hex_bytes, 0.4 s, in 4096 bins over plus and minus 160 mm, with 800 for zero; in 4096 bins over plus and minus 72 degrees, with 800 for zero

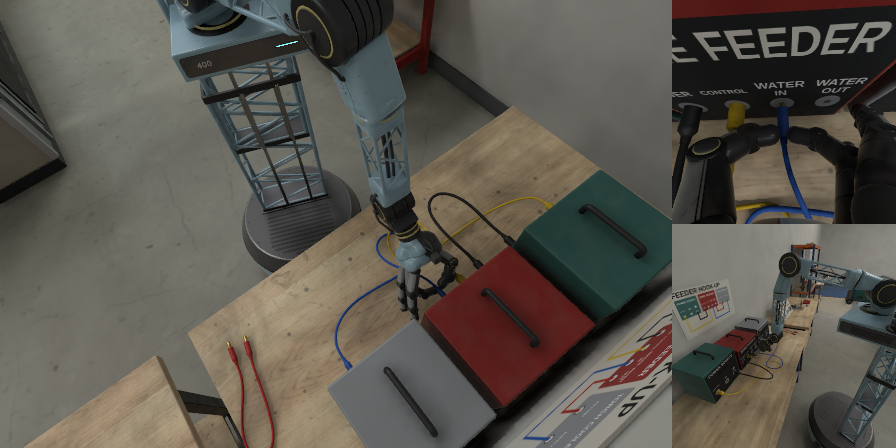R 158 1016 329, 40 72 -56, -85 7 -52, 8, tips 0 -17 158, 30 95 176, 0 14 161, -30 96 176. Base. Camera 1952, -10 88 47, 99 11 0

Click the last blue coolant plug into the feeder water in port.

8557F8845800800800FFF8008217EC8008008008007D47D9800800800800800800
